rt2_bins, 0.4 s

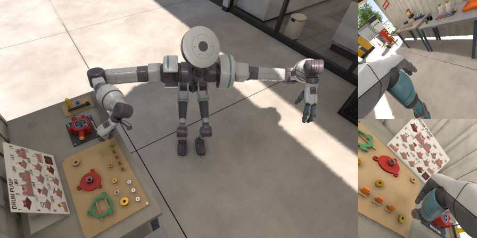R 560 -587 102, -18 -20 -96, 48 -87 10, 7, tips 22 38 153, 24 77 155, 9 55 93. L 508 568 259, 0 0 -100, -100 0 0, 119, tips 21 14 152, 30 -130 154, 6 -130 154. Base. Camera 1401 -159 1230, -66 1 -75, 2 100 0

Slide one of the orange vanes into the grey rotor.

0 137 138 122 124 131 122 246 128 127 129 127 131 129 128 128 128 128 128 128 128 128 128 0 128 128 128 128 128 128 128 128 128 128 128 128
